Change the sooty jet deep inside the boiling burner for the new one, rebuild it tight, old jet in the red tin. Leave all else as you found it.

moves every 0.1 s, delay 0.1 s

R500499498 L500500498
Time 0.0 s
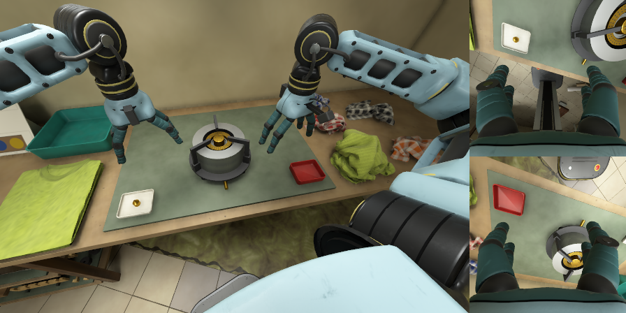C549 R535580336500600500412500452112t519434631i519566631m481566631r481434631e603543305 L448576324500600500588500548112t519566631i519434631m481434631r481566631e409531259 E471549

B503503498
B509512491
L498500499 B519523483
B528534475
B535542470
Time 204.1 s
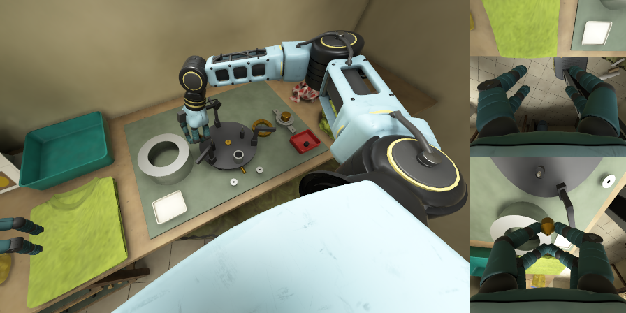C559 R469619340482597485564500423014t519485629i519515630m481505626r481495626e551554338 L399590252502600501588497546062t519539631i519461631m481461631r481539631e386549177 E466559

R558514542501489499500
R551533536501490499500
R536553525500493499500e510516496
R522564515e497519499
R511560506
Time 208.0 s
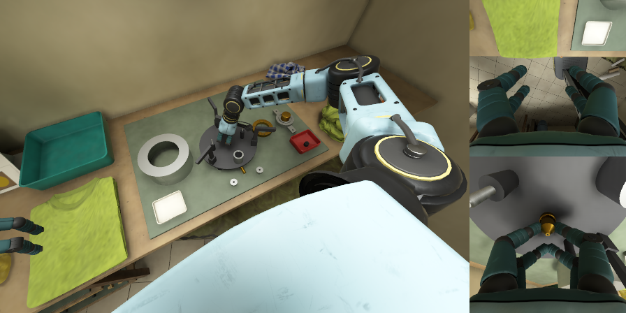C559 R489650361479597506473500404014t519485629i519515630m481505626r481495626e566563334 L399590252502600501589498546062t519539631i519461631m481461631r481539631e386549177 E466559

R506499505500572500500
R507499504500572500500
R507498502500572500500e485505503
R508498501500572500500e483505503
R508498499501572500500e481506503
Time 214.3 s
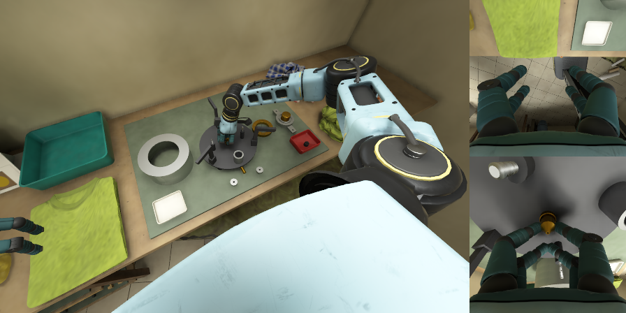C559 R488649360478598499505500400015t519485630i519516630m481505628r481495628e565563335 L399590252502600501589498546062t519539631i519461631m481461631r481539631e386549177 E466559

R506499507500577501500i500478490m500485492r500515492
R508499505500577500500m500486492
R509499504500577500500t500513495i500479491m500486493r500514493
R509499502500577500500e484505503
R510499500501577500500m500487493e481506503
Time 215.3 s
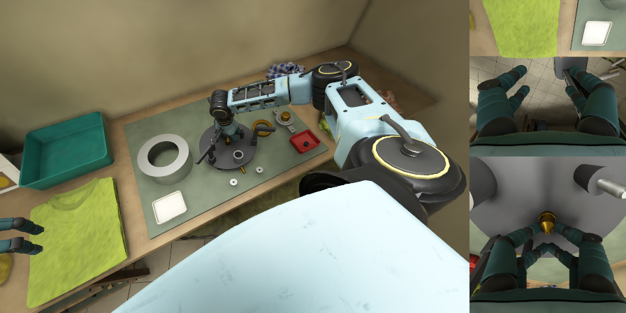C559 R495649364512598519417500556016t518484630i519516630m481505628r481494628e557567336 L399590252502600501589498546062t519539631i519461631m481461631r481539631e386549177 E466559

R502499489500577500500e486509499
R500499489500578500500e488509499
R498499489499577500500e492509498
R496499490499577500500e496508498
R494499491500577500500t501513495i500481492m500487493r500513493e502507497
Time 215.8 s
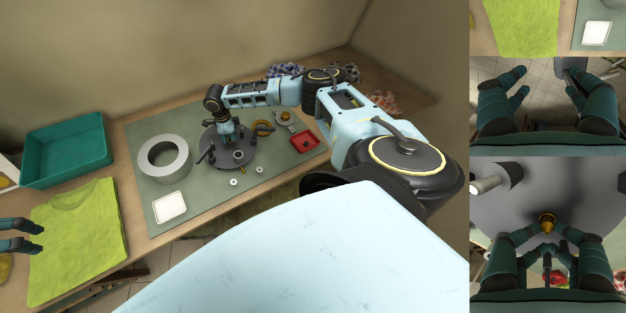C559 R497650359522597497514499599016t518484630i519516630m481505628r481494628e552571336 L399590252502600501589498546062t519539631i519461631m481461631r481539631e386549177 E466559

R492499492500577500500e506506497
R491499494500577500500e509506497
Rt500507498i500490496m500493497r500507497
R499499500500504501500t499500500i500499500m500501500r500499500
R504499503500460501500t500497500i500502500m500502500r500498500
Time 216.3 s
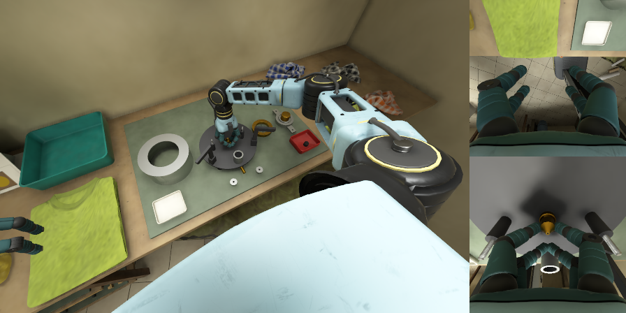C559 R494650356509597479593499536016t518484630i519516631m481506628r481494628e555573335 L399590253502600501589498546062t519539631i519461631m481461631r481539631e386549178 E466559

R506499505500434500500t500496500i500503500m500504500r500496500
R506499506500425500500e491493503
R505499507500423500500t500499500m500504500r500496500e494492503
R504499508500423500500m500508501r500492501e498491503
R502499509500423499500t501500500m500509502r500491502e502492502
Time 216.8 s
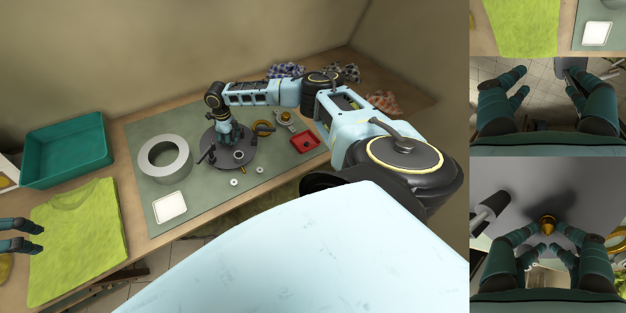C559 R496649358520598491540500592024t518480631i519520631m481510629r481490629e553571335 L399590252502600501589498546062t519539631i519461631m481461631r481539631e386549177 E466559

R500500509500423499500m500508502e505492502
R497500508500423499500r500495501e509492501
R495499507500423500500m500503501e512491501
R494499505500423500500e515491500
R493499504500424500500e517492499
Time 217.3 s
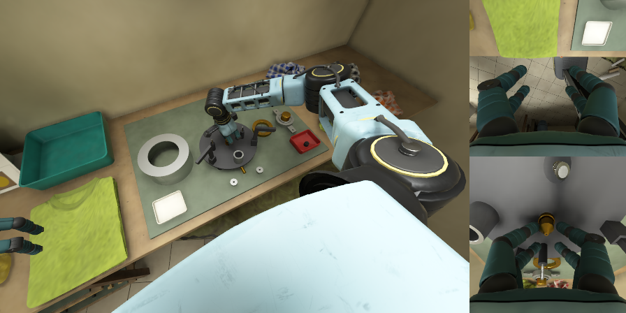C559 R496649363517597515435500576024t519480631i519520631m481519631r481481631e555568336 L399590252502600501589498546062t519539631i519461631m481461631r481539631e386549177 E466559

R492500502500424500500e516491499
R492500500500424500500
R492500498500423500500
R492499496500423500500
R493499495500423500500
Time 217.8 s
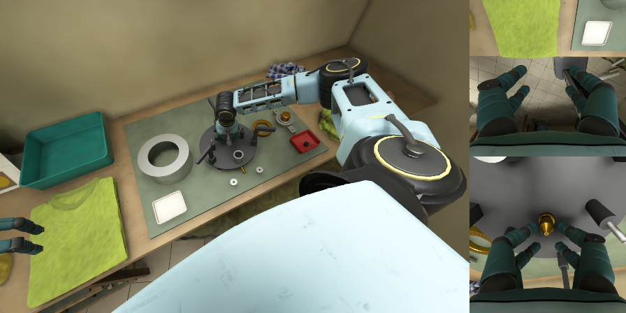C559 R491650364494597522403500475024t519480631i519520631m481520631r481480631e563564335 L399590252502600501589498546062t519539631i519461631m481461631r481539631e386549177 E466559

R494499493500423500500
R496499492500423500500
R497499491500423500500e498497501
R499499490500423501500e494499502
R501499490500423501500e489501503
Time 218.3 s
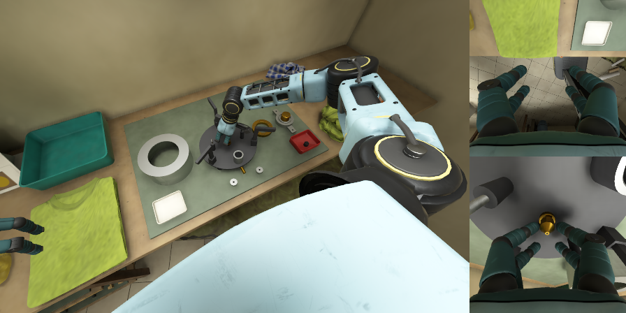C559 R489650361479598504479500402024t519480631i519520631m481520631r481480631e566563335 L399590252502600501589498546062t519539631i519461631m481461631r481539631e386549177 E466559

R504500490500423501500e486504503
R504499492500436501500e488502502
R503499494500459501500
hold
hold
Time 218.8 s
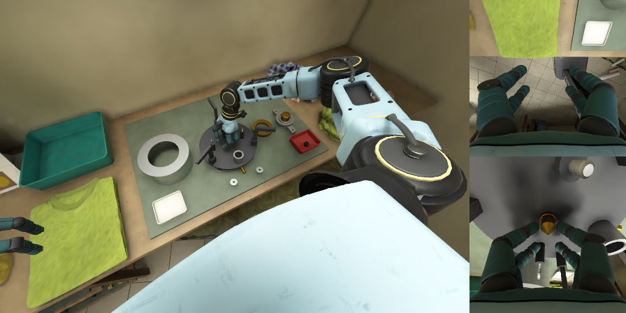C559 R489649357484597484569500428024t519480631i519520631m481520631r481480631e562564336 L399590252502600501589498546062t519539631i519461631m481461631r481539631e386549177 E466559

hold
hold
Rt500504500i500495500m500495500r500504500
hold
R501500500m500495500r500504500
Ri500499500m500499500
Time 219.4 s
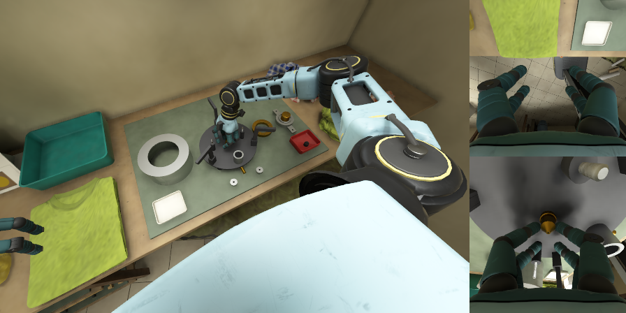C559 R489649357484597483573500431019t519483631i519518631m481517631r481482631e561564336 L399590252502600501589498546062t519539631i519461631m481461631r481539631e386549177 E466559

Rt500508497i500485494m500486494r500513495
Rt500518492i500471485m500473486r500526487
R500499500500504500500t500523488i500463478m500467479r500532480
R499499502501525500500t500521489i500466479m500478485r500522485
R498499505501548500500t500521490i500467481m500479487r500521487
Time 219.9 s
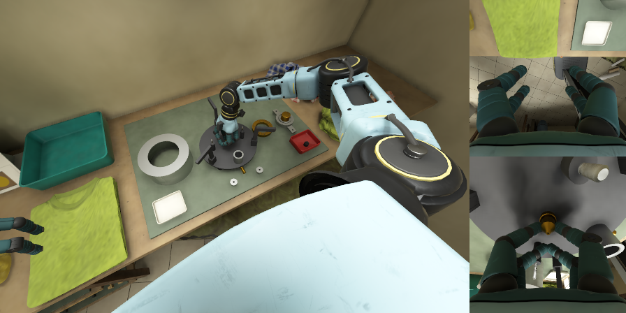C559 R490650357484597483572500430014t519485630i519516631m481504627r481494627e561564336 L399590252502600501589498546062t519539631i519461631m481461631r481539631e386549177 E466559

R498499508501566500500t500520491i500468482m500480488r500520488
R499499509500574500500t500519491m500481488e510496498
R501499509500577501500i500469483r500519489e507494499
R502498509500577501500t500518492i500470484m500482489r500518490
R505499508500577501500
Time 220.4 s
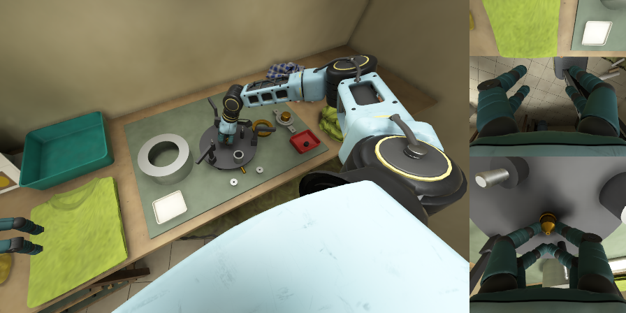C559 R488650360478598502494500400014t519485630i519515630m481504627r481494627e565563335 L399590252502600501589498546062t519539631i519461631m481461631r481539631e386549177 E466559

R506499506500577500500
R508499505500577500500i500471485m500483490r500517490
R509499503500577500500e485505503
R509499501500578500500
R510499499501578500500t500517493i500472486m500484491r500516491
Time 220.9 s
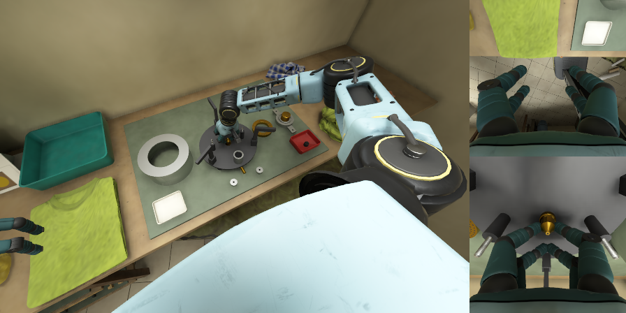C559 R491650364491598520408500461014t519485630i519515630m481504627r481494627e563564335 L399590252502600501589498546062t519539631i519461631m481461631r481539631e386549177 E466559

R509498496501578500500i500473486
R509499495500577500500e479508502
R507499493500577500500t500517493i500474487m500485492r500515492
R506499491500577500500
R504499490500577500500t500516493i500475488m500486492r500514492
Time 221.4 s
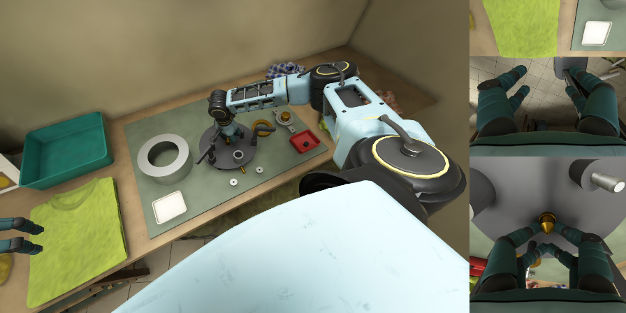C559 R495650363514597517424500565014t518485630i519515630m481505627r481494627e556567336 L399590252502600501589498546062t519539631i519461631m481461631r481539631e386549177 E466559

R502499489500578500500i500476488e487509499
R500499489500578500500t501516494i500477489m500487493r500513493e491507499
R498499489500578500500t501515494e494506499
R495499490500577501500
R493499491500577501500
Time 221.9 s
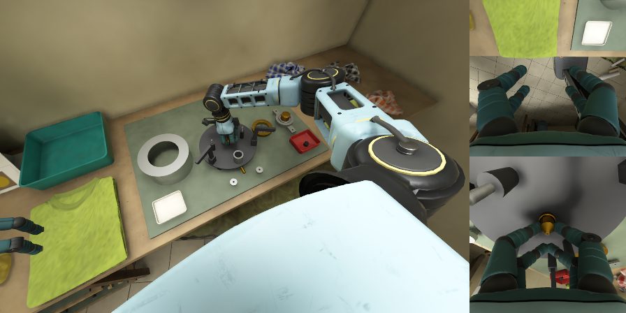C559 R497650359522597495525499597014t518484630i519515631m481505627r481494627e552571336 L399590252502600501589498546062t519539631i519461631m481461631r481539631e386549177 E466559

R492499493500577501500i499477489m500488493r500512494
R492499495499569501500t500511496i500483493m500491496r500509496
R496499498499528501500t500504499i500494498m500497499r500503499e503502499
R501499501499481500500t500499500i500501500m500501500r500499500e493496502
R505499504500444500500t500497500i500503500m500503500r500497500
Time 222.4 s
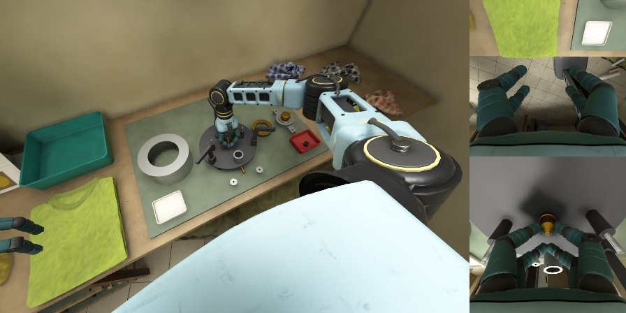C559 R494650356508597479594500534015t518484630i519516631m481505628r481493628e555574334 L399590252502600501589498546062t519539631i519461631m481461631r481539631e386549177 E466559

R506499506500428500500t500496500i500503500m500503500r500497500
R506499507500423500500
R505499507500423500500t500499500m500505501r500496501e498494502
R503499508500423500500m500509502r500493502e500491503
R501499509500423499500i500501500m500509502r500492502e504491502
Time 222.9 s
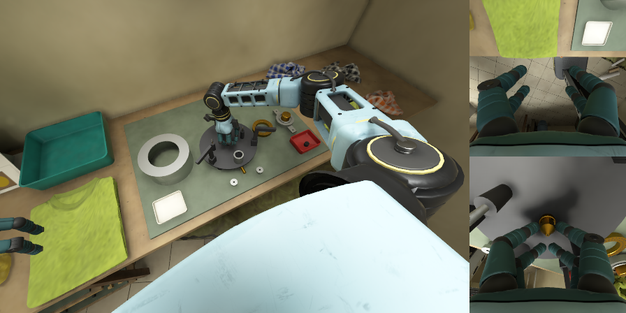C559 R497650359521598494529499596023t518480631i519520631m481509628r481489628e553571335 L399590252502600501589498546062t519539631i519461631m481461631r481539631e386549177 E466559

R498499509500423499500m500508502r500493502e506491502
R496499508500424499500t500499501e510491501
R495500506499424500500m500503501r500497501e514492500
R494500505499424500500m500502501e515491500
R493500503500423500500
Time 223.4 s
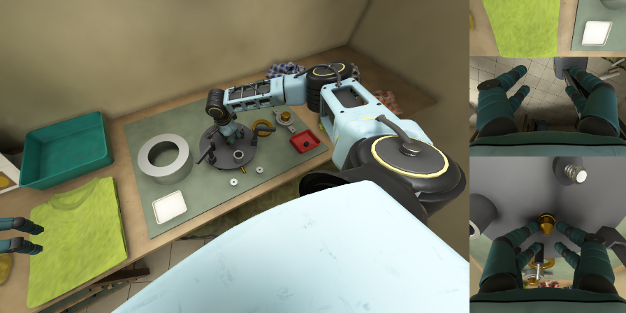C559 R495650363515597517427500568025t518479631i519520631m481519631r481481631e556567336 L399590252502600501589498546062t519539631i519461631m481461631r481539631e386549177 E466559

R491499501500423500500
R491499499500423500500
R492499497500423500500e514493498
R493500495500423500500e513492498
R493499493500424500500e508493499
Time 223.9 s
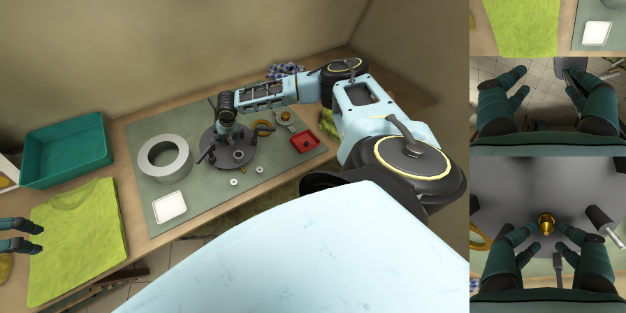C559 R491650364492598521407500464025t518479632i519520631m481520631r481480631e563564335 L399590252502600501589498546062t519539631i519461631m481461631r481539631e386549177 E466559

R495499492500424500500e506496499
R496499491500423501500e501499500
R499500491500423501500e499501500
R500499491500423501500e494501501
R503499490500423501500e489505502
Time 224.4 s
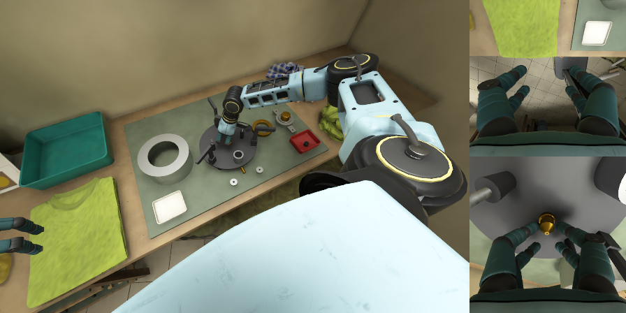C559 R488650360478598502490500401025t518479632i519520631m481520631r481480631e565563335 L399590252502600501589498546062t519539631i519461631m481461631r481539631e386549177 E466559

R504499490500426500500e485504503
R504500493500447500500
R502499496500471501500
hold
hold
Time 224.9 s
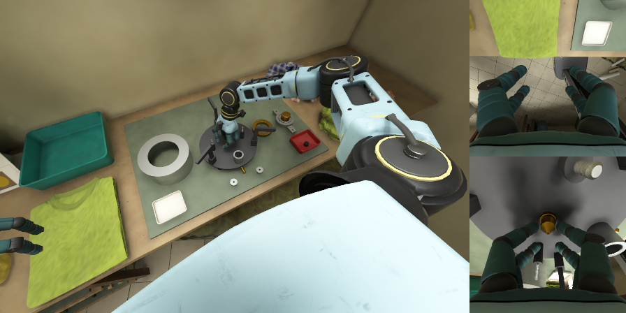C559 R490650357484597484571500429025t518479632i519520631m481520631r481480631e561564336 L399590252502600501589498546062t519539631i519461631m481461631r481539631e386549177 E466559

hold
hold
Rt500506500i500495500m500494500r500504501
hold
Rt500506500i500495500r500505500
Rt500504498i500493498m500494498r500506498
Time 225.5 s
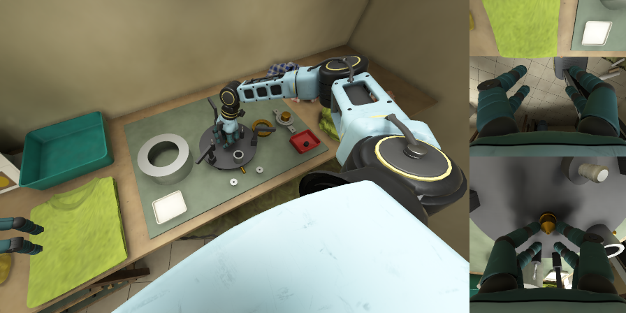C559 R490650357484597483572500431019t518483632i519518632m481517631r481482632e561564336 L399590252502600501589498546062t519539631i519461631m481461631r481539631e386549177 E466559

Rt500511495i500482493m500485493r500516493
Rt500514493i500477489m500481490r500519490
R500499501500513500500t500512495i500480491m500488494r500512494
R498499504501536500500t500513495m500491496r500508496
R498499506501557500500i500479491r500509496
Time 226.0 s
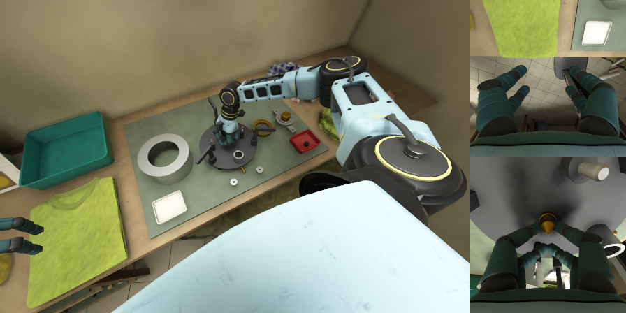C559 R490650357484597484571500429015t518485631i519517631m481505627r481494627e562564336 L399590252502600501589498546062t519539631i519461631m481461631r481539631e386549177 E466559

R498499508500569500500e511494498
R500499509500573500500
R502499509500574500500
R504499508500574500500i500480492m500492497r500508497
R505499507500575501500
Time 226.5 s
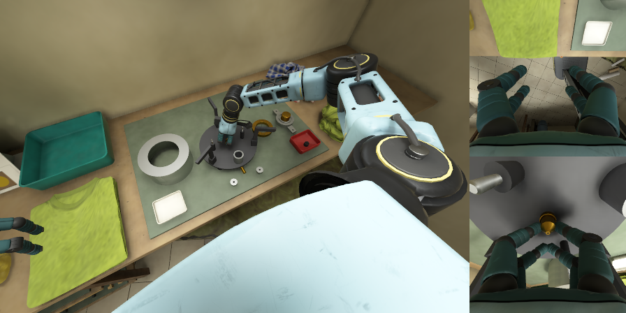C559 R488650361478598503486500401015t518485631i519517631m481505627r481494627e565563335 L399590252502600501589498546062t519539631i519461631m481461631r481539631e386549177 E466559

R507499506500575501500t501512496i500481493m500493497r500507497e492501502
R508499504501575500500t501511496i500482493m500494497
R509499502501575500500i500484493m500495497r500505497
R509499500500575500500t500510496i500485494m500496498r500504498
R509499498500575500500t500509497i500486495m500497499r500503499
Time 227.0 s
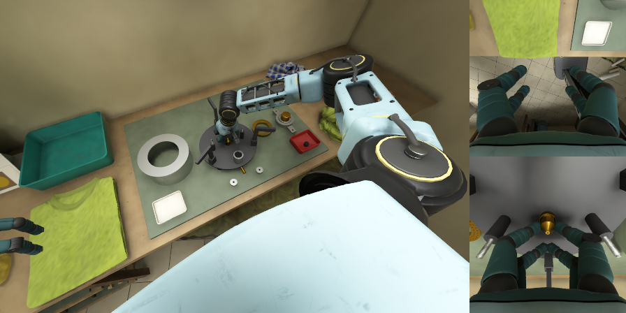C559 R491650364492597521406500465016t519484631i519516631m481506628r481494628e563563335 L399590252502600501589498546062t519539631i519461631m481461631r481539631e386549177 E466559

R509499496500574500500i500487495r500503499e480508502
R508499494500574499500i500486495e479507502
R507499493500574500500i500487495e482507501
R506499491500575500500m500497499e484509500
R504499490500575500500e484509500
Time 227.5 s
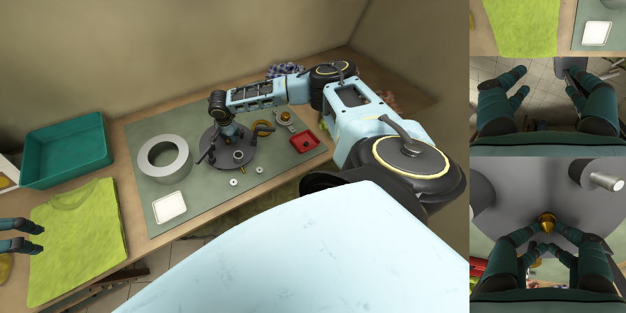C559 R495650363515597517425500566016t518484631i519516631m481506628r481493628e556567336 L399590252502600501589498546062t519539631i519461631m481461631r481539631e386549177 E466559

R502499490500575500500t500509497i500488496m500498499r500502499
R499499489500575500500t500508497i500489496m500499499
R497499489500575500500r500501499
R496499490500574500500e498507498
R494499491500574500500t501509497i500488495m500497499r500502499e502505498
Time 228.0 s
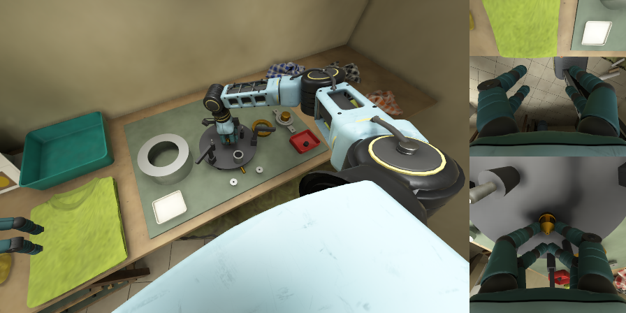C559 R497650359522597495523499597016t518484631i519516631m481507628r481493628e552571336 L399590252502600501589498546062t519539631i519461631m481461631r481539631e386549177 E466559

R492499493500574501500t501510496i500485494m500495498r500505498e506504498
R494499496t500505498i500492497m500498499r500502499
R499499500499504501500t500499500i500499500m500501500r500499500
R503499504499461500500t500497500i500502500m500503500r500497500
R505499506500436500500t500496500i500504500m500505500r500496500
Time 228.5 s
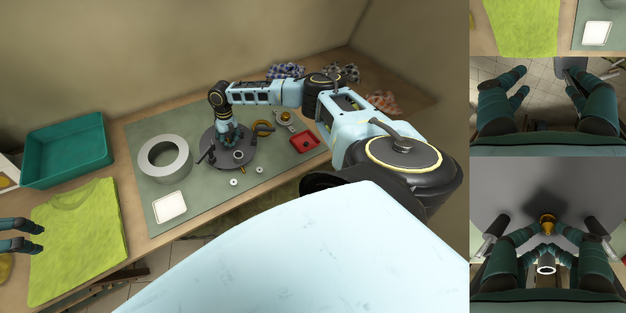C559 R495650356512597481586500551018t518483631i519517631m481506628r481492628e554572335 L399590252502600501589498546062t519539631i519461631m481461631r481539631e386549177 E466559

R505499506500427500500t500496500i500504500r500496500e494494503
R504499507500426500500t500498500i500502500m500507501r500494501e497492503
R503499508500426500500m500508502r500493502e500491503
R501499508500426500500m500508503r500493503e504492502
R499500508500426500500e506492502
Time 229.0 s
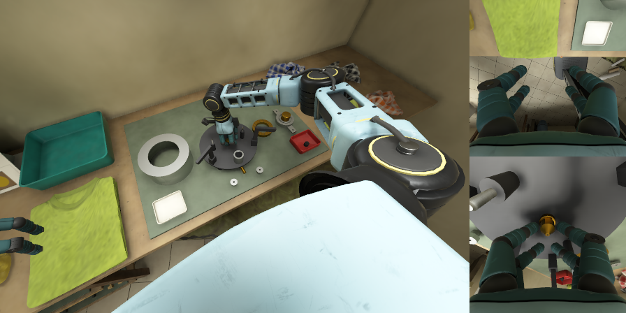C559 R497650360522598499505500600025t518479631i519521631m481514629r481486629e553570336 L399590252502600501589498546062t519539631i519461631m481461631r481539631e386549177 E466559

R496500508500426500500m500504501r500496501
R495500507500426499500
R494499505500426500500
R493499503500426500500e517491499
R492499501500426500500e516491499
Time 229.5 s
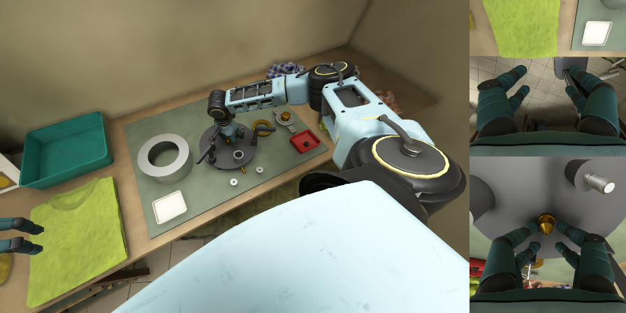C559 R495650364512597519414500552025t518479631i519521631m481520631r481480631e557567336 L399590252502600501589498546062t519539631i519461631m481461631r481539631e386549177 E466559

R492499499500425500500e514491499
R492500498500426500500e514494498
R492499496500426500500e512494498
R493500494500426500500e510496498
R495499492500425500500e506497499
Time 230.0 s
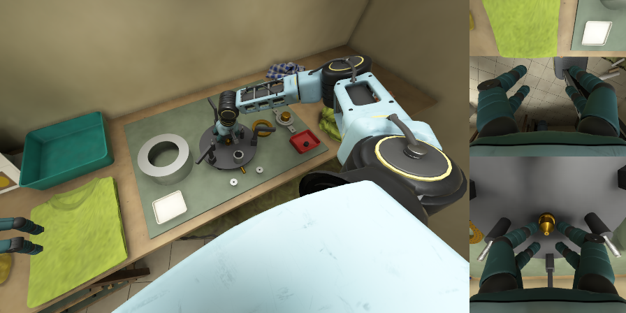C559 R490650363489598519414500449025t518479631i519521631m481521631r481479631e564563335 L399590252502600501589498546062t519539631i519461631m481461631r481539631e386549177 E466559

R496499491500425501500e502498500
R498499491500425501500e500499500
R500499491500426501500e495501501
R502499490500426501500e491503502
R503499490500425501500e486504503
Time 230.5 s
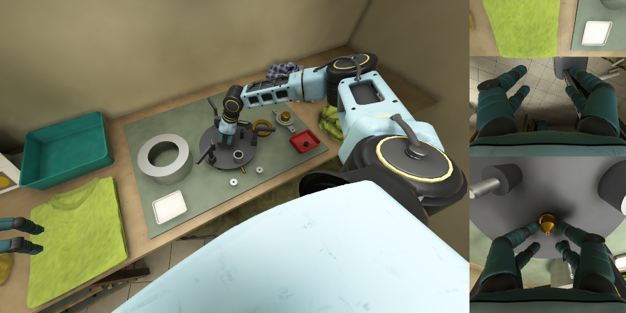C559 R488650360478598499504500400025t518479631i519521631m481521631r481479631e565563335 L399590252502600501589498546062t519539631i519461631m481461631r481539631e386549177 E466559

R504500492500438501500
R503500495500461501500
R502500497500482500500
hold
hold
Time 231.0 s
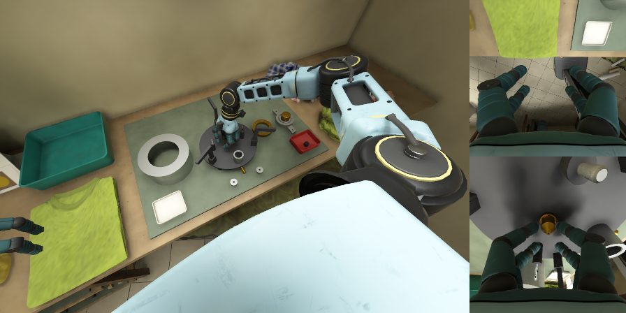C559 R490650357484597484572500430025t518479631i519521631m481521631r481479631e561564336 L399590252502600501589498546062t519539631i519461631m481461631r481539631e386549177 E466559

hold
Rt501505500i500494499m500495500r500505500
Rm500491500r500509500
Rt500505500i500494500m500496500r500504500
Rt500505500i500501500m500496500r500505500
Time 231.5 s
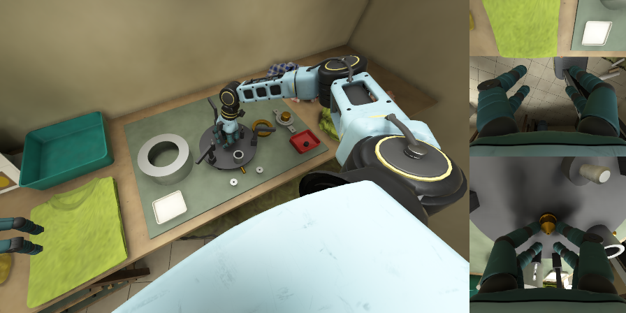C559 R490650357485597483573500431018t519483631i519518631m481515631r481485631e561564336 L399590252502600501589498546062t519539631i519461631m481461631r481539631e386549177 E466559

Rt500506498i500491497m500492497r500508497
Rt500518491i500472485m500474486r500526486
Rt500527483i500458471m500462473r500537473
Rt500528482i500457468m500467474r500533474
R501498499501504500500t500529482i500456467m500467473r500533473
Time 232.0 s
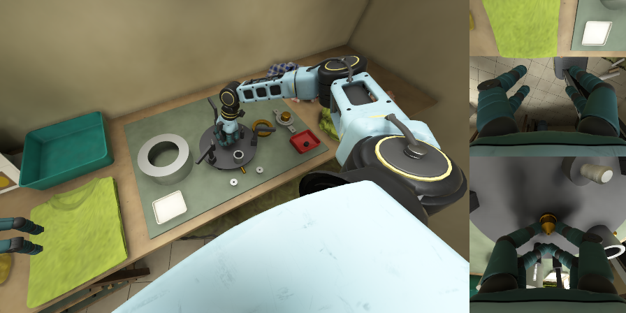C559 R490650357485597483573500431013t519486630i519516630m481505627r481495627e561564336 L399590252502600501589498546062t519539631i519461631m481461631r481539631e386549177 E466559

R499498502501524500500t500529482i500455466r500533472
R498498504501546500500m500467472
R498498507500563500500r500534472e511496498
R498498508500570501500e508495499
R500498508500572501500
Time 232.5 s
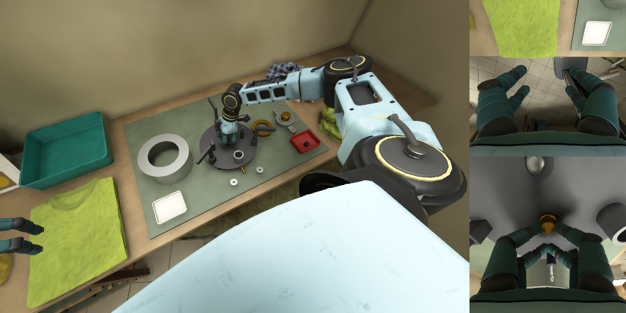C559 R489650359479598493530500404013t519486630i519516630m481505627r481495627e564563335 L399590252502600501589498546062t519539631i519461631m481461631r481539631e386549177 E466559

R502498508501573500500
R504498507500573500500
R505498506500573500500
R506498505500573500500e491502502
R507498503501573500500e486503503
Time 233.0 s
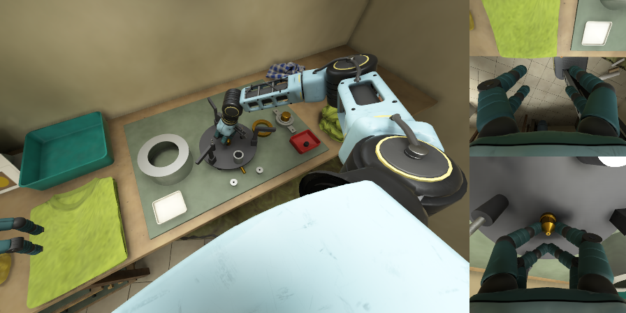C559 R490650363484598515432500427013t519486630i519515630m481505627r481495627e565563335 L399590252502600501589498546062t519539631i519461631m481461631r481539631e386549177 E466559

R508498502501573500500e485504503
R509498500501573500500e482506503
R509498498500574500500
R508498496500574500500
R507498495500574500500
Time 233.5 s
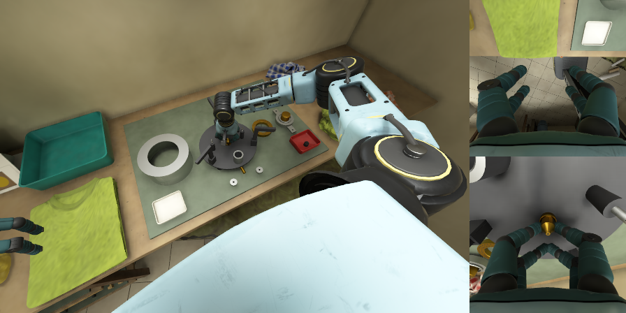C559 R494650364505597522403500523013t519486630i519515630m481505627r481495627e560565336 L399590252502600501589498546062t519539631i519461631m481461631r481539631e386549177 E466559

R506498493500570500500e482508501
R504498494500556500500
R502498495500540500500
R501498496500528500500
R500498497500522500500
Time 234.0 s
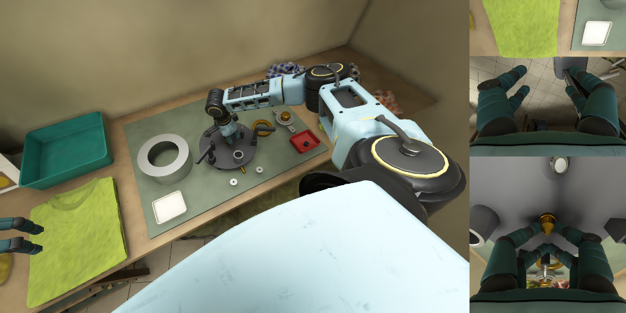C559 R496650362520597512451500587013t519486630i519515630m481505627r481495627e554568336 L399590252502600501589498546062t519539631i519461631m481461631r481539631e386549177 E466559

R500498497499521500500
R500498497499520500500
R500498497499516500500
R499498498500512501500
R499498498500508501500
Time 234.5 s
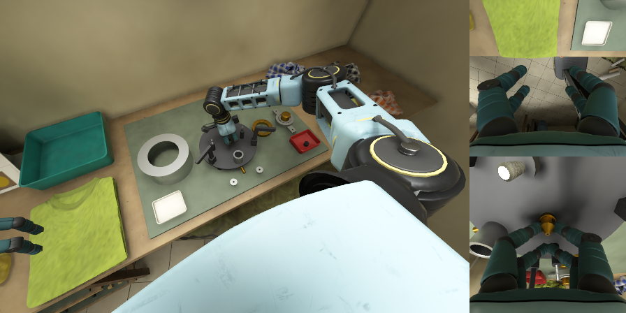C559 R497650361522597505477500597013t519486630i519515630m481505627r481495627e553569336 L399590252502600501589498546062t519539631i519461631m481461631r481539631e386549177 E466559

R499498498500507501500
R499498499500507500500
R499498499500508500500
R499498498500511500500
R499498498499515501500
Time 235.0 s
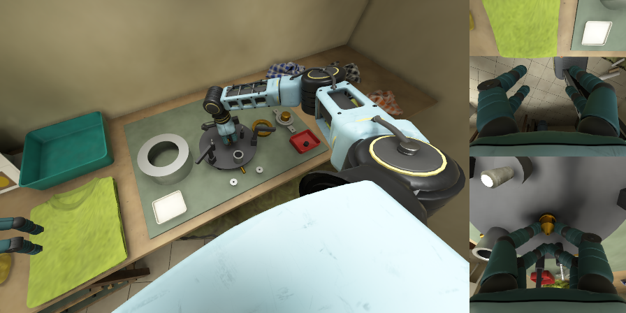C559 R497650360523597503488499599013t519485630i519515630m481505627r481495627e552570336 L399590252502600501589498546062t519539631i519461631m481461631r481539631e386549177 E466559

R499498497499518501500
R499498497500519501500e498499500
R499498497500516500500
R499498498500512500500
R499498499499508500500
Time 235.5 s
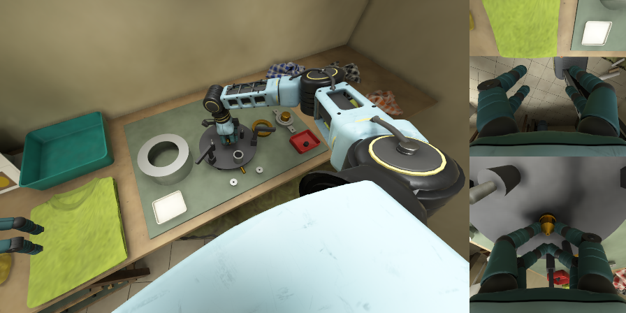C559 R497650359523597498512499599013t519486630i519515630m481505627r481495627e552570336 L399590252502600501589498546062t519539631i519461631m481461631r481539631e386549177 E466559

R499498499500507501500
R499498499500507501500
R499498499500508501500
R499498498500511501500
R499498498500515501500
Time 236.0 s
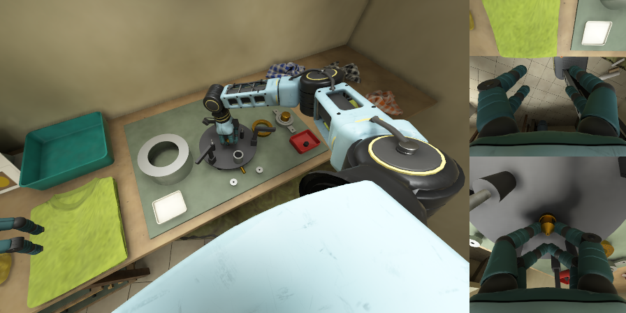C559 R497650359522597495523499597013t519486630i519515630m481505627r481495627e552571336 L399590252502600501589498546062t519539631i519461631m481461631r481539631e386549177 E466559

R499498498500518501500
R498498497499520500500
R498498497499520500500
R498498498500520500500
R498498498500520501500
